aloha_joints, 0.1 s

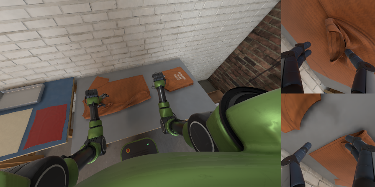R joints 6 11 97 -16 -60 -152, 633 -305 107, 21 1 -98, -85 50 -17, 90, tips 0 -54 145, 12 53 147, -12 53 147. L joints 1 10 92 -12 -101 -48, 594 212 54, 46 -29 -84, -54 66 -52, 89, tips 0 54 146, 12 -52 147, -12 -52 147. Torso joints 664. Base. Head -15 58. Camera 101 -18 855, 51 -14 -85, -26 -97 0
[0.019, 0.179, 1.605, -0.209, -1.763, -0.843, 0.71, 0.000, 0.054, 0.146, 0.012, -0.052, 0.147, -0.012, -0.052, 0.147, 0.111, 0.197, 1.686, -0.280, -1.043, -2.652, 0.71, 0.000, -0.054, 0.145, 0.012, 0.053, 0.147, -0.012, 0.053, 0.147, 0.664, 0.000, 0.000, 0.000, -0.260, 1.013]

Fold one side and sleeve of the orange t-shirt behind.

[-0.004, 0.210, 1.564, -0.209, -1.759, -0.819, 0.71, 0.000, 0.054, 0.146, 0.012, -0.053, 0.147, -0.012, -0.053, 0.147, 0.111, 0.196, 1.686, -0.280, -1.043, -2.653, 0.71, 0.000, -0.054, 0.145, 0.012, 0.053, 0.147, -0.012, 0.053, 0.147, 0.664, 0.000, 0.000, 0.000, -0.260, 1.013]
